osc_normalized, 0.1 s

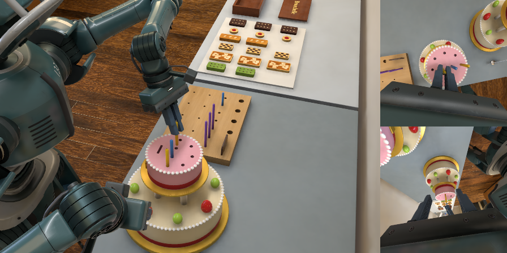R 379 -228 1193, 0 62 -79, -100 0 0, 60. L 402 62 1150, 32 -17 -93, -47 -88 0, 7. Base. Camera 586 -682 1822, -15 74 -66, 98 20 0

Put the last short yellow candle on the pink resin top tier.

[0.000, 0.000, 0.000, 0.000, 0.000, 0.000, -0.09, -0.001, 0.006, -0.015, 0.000, 0.000, 0.000, 0.92, 0.000, 0.000, 0.000]
